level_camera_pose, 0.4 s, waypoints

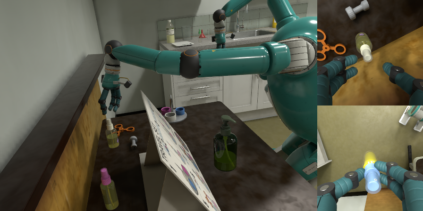R 336 318 1378, 5 99 11, 1 11 -99, 14, tips 0 -15 144, 12 15 146, -12 17 146. L -238 357 844, -25 96 -13, -33 -21 -92, 41, tips 0 30 145, 12 -29 146, -12 -29 147. Base. Camera 527, -4 39 92, 99 11 0
R584580595505599511501511401014t500500500i500500500m500500500 L440589461475596487467479408041t500500500i500500500m500500500 B500500500

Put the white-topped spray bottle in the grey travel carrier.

R584580595505599511501511401000t500527486i500479491m500474487 L438597461475596487467479408035t500497500i500503500m500503500
